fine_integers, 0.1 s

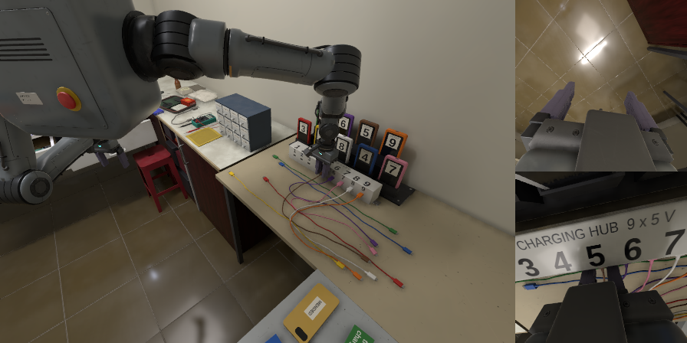R 347 -590 41, 0 1 -100, -65 -76 0, 23. L 248 304 85, 0 0 -100, 0 -100 0, 94. Base. Camera -455 -502 672, 76 18 -62, 19 -98 -5
34737,-58958,4128,-29375,10938,86,2300,24771,30413,8480,31413,-3,8,9400,0,0,0

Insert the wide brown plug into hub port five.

34553,-58869,4123,-29376,10924,149,2988,24712,30452,8478,31416,-2,1,9400,-4,5,-1
